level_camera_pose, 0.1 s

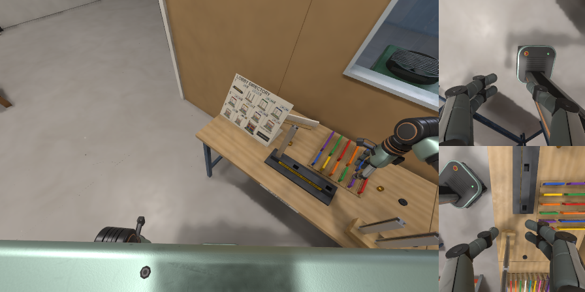R 523 586 279, 1 100 -1, 62 0 79, 44, tips 0 -31 145, 12 30 146, -12 30 146. L -246 703 30, -2 100 -1, 100 2 -6, 49, tips 0 34 146, 12 -32 146, -12 -32 146. Base. Camera 942, 0 84 55, 100 -1 0
R631646320501600499562500579044t500500500i500500500m500500500 L438676258498600499600502494049t500500500i500500500m500500500 B500500500

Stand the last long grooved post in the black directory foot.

R632647318500600500562500579044m500499500 L440675256497600500600503494050 B470462473
